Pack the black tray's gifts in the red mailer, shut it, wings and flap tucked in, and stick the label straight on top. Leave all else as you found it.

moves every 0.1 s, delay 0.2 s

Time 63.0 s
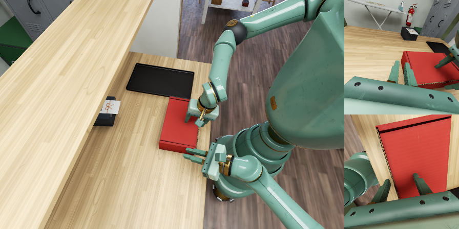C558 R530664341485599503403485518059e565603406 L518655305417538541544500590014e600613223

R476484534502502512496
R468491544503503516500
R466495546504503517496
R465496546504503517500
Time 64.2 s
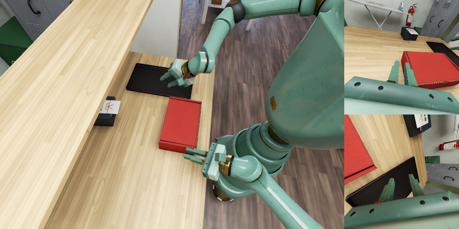C558 R493654396428565523438424519035e572599439 L518655305417538541544500590014e599613223

R467494546504502518496e506499511
R467494545504502519500e505501507
R469495544504503518500
R476495536503502514500
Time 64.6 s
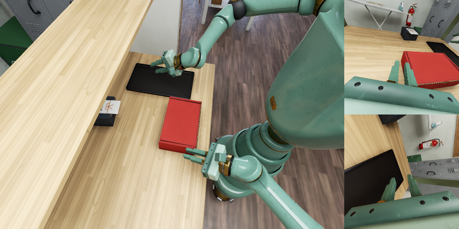C558 R479652416415543530460410515031e575599444 L518655305417538541544500590014e599613223

R483496526502501510500
R491498514501501506500
hold
hold
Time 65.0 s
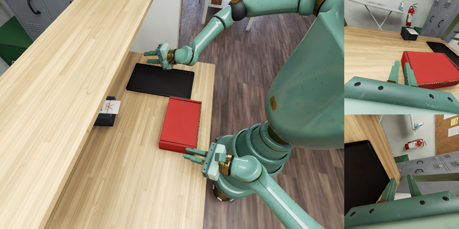C558 R473651426411531533472405513031e576600444 L518655305417538541544500590014e599613223

hold
B500500504
B500500516
B499499532
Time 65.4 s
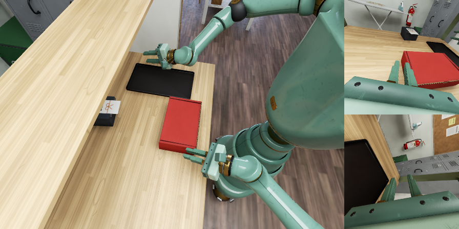C558 R473651424411531532472405513031e575601443 L518655304417538540543500590014e600613223

B498497547
L501499500 B498496559
B498496567
B498496570
